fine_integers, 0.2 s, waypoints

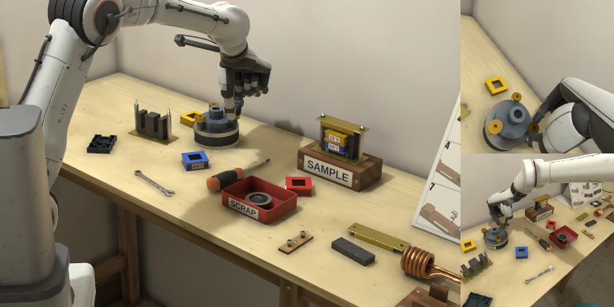R 644 -422 86, 1 1 -100, 91 -42 1, 8, tips 21 45 176, 22 87 178, 9 62 94, -14 58 83, -30 58 75. Base. Camera -1066 -263 799, 90 -8 -43, -8 -100 1
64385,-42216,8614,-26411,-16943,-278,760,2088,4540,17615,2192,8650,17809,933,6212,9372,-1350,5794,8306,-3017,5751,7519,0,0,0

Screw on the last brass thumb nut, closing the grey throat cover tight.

64410,-42121,8682,-30071,-9100,-156,0,2232,5652,17302,2427,7327,17446,930,6271,9016,-1441,5984,7928,-3041,5898,7221,-30,-6,-5
